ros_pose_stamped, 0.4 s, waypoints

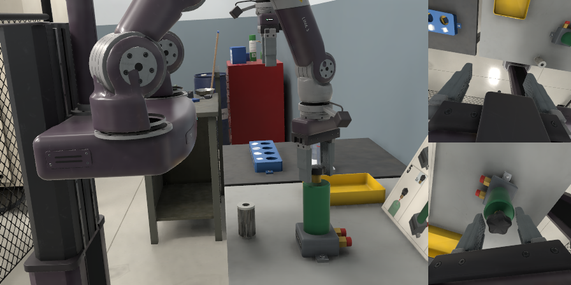R 405 2 178, 1 0 -100, -82 -57 -1, 54. L 342 334 396, 0 0 -100, 0 -100 0, 94. Base. Camera 216 -947 496, -3 97 -24, 100 1 -6
right_pose: {position: {x: 0.4046, y: 0.0017, z: 0.1782}, orientation: {x: -0.886, y: 0.463, z: -0.003, w: 0.003}}
right_gripper: {position: 0.0545}
left_pose: {position: {x: 0.3425, y: 0.3336, z: 0.3956}, orientation: {x: 1.000, y: 0.000, z: -0.001, w: 0.001}}
left_gripper: {position: 0.0940}
base: {forward: 0.0000, left: 0.0000, turn_left: 0.000}

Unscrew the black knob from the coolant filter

right_pose: {position: {x: 0.4041, y: 0.0029, z: 0.1788}, orientation: {x: -0.570, y: 0.822, z: 0.000, w: 0.003}}
left_pose: {position: {x: 0.3425, y: 0.3337, z: 0.3956}, orientation: {x: 1.000, y: 0.000, z: -0.001, w: 0.000}}
base: {forward: -0.0001, left: 0.0001, turn_left: 0.000}
